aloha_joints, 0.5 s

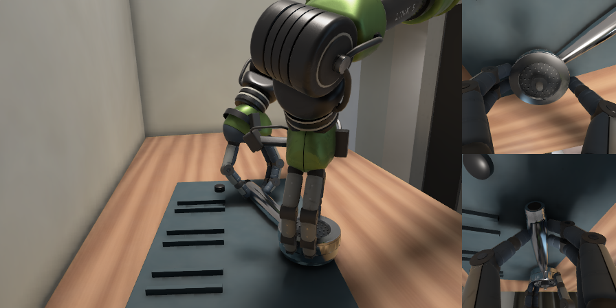R joints -41 30 33 -25 -23 -121, 528 192 36, -4 29 -96, -99 -14 0, 20, tips 0 -20 144, 12 17 146, -12 17 146. L joints 24 24 48 20 -106 30, 504 367 49, 1 0 -100, -58 -81 -1, 74, tips 0 47 145, 12 -43 147, -12 -44 146. Torso joints 780. Camera 671 728 268, -18 -94 -29, -98 19 -4
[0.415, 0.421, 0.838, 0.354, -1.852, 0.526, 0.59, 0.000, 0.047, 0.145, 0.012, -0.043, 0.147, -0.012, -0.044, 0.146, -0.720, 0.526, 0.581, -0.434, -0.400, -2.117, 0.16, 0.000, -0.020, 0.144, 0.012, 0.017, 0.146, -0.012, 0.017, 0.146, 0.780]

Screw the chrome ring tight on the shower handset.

[0.253, 0.430, 0.824, -0.348, -1.861, -0.527, 0.47, 0.000, 0.030, 0.144, 0.012, -0.030, 0.146, -0.012, -0.030, 0.145, -0.720, 0.522, 0.588, -0.436, -0.404, -2.116, 0.04, 0.000, 0.004, 0.134, 0.012, -0.005, 0.136, -0.012, -0.002, 0.138, 0.780]
